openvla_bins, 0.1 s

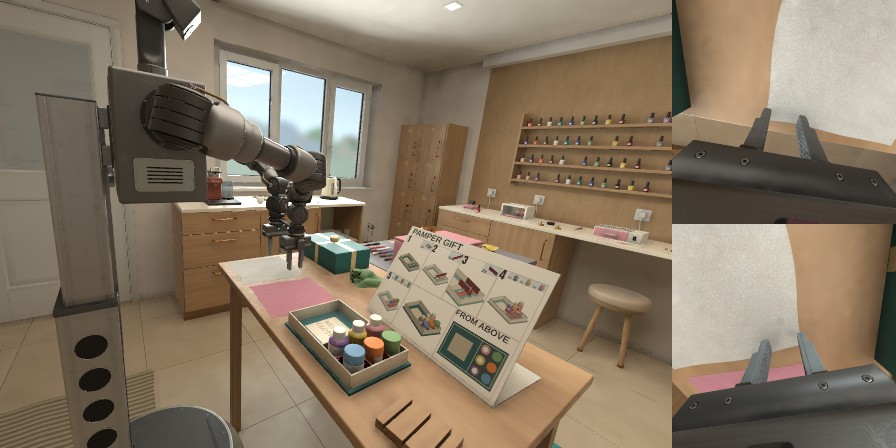R -161 163 1176, -7 97 22, 82 -7 57, 37. L -266 119 1321, -8 97 22, -82 6 -57, 36. Base. Camera 466, 8 -97 -22

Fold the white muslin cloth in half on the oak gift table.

128 131 129 128 128 128 85 128 131 128 128 128 128 83 128 128 128
